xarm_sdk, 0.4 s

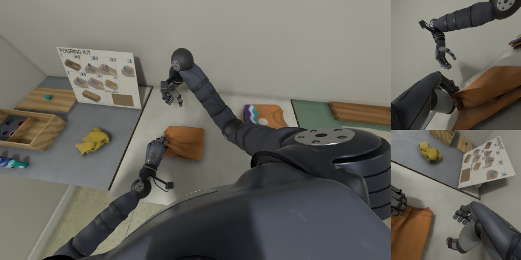R 530 -117 169, -19 -15 -97, 76 61 -24, 46, tips 15 16 124, 21 78 126, 4 78 125, -13 78 122, -28 80 109. L 405 -11 51, 58 -46 -67, -53 41 -74, 0, tips 16 -40 123, 23 -55 126, 4 -55 125, -13 -50 122, -27 -52 110. Base. Head -25 60. Camera 111 -28 639, 45 -21 -87, -42 -91 0
right.set_servo_cartesian([530.2, -117.2, 168.7, -165.8, 0.1, 128.6])
right.set_gripper_position(411)
right.move_thumb(14.7, 16.2, 124.1)
right.move_index(21.4, 77.7, 125.5)
right.move_middle(3.8, 77.5, 125.5)
right.move_ring(-12.7, 77.9, 121.6)
right.move_little(-27.8, 79.8, 109.1)
left.set_servo_cartesian([405.0, -11.2, 51.3, -132.3, -0.1, -128.1])
left.set_gripper_position(0)
left.move_thumb(16.1, -40.5, 123.5)
left.move_index(22.5, -55.2, 125.8)
left.move_middle(3.8, -55.3, 125.2)
left.move_ring(-12.6, -49.5, 121.7)
left.move_little(-27.4, -51.6, 109.6)
base.move(0.0, 0.0, 0.0)
head.move(-25.0, 60.1)

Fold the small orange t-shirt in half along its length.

right.set_servo_cartesian([530.1, -117.1, 168.7, -165.8, 0.1, 128.6])
right.move_thumb(14.9, 16.5, 124.1)
right.move_index(21.3, 77.1, 125.5)
right.move_middle(3.9, 77.2, 125.4)
right.move_ring(-12.6, 77.7, 121.6)
right.move_little(-27.7, 79.6, 109.1)
left.set_servo_cartesian([396.4, -4.5, 43.8, -132.3, -0.1, -126.9])
left.move_thumb(17.7, -59.3, 115.5)
left.move_index(20.6, -42.5, 120.7)
left.move_middle(4.2, -49.6, 122.7)
left.move_little(-27.3, -52.0, 109.6)
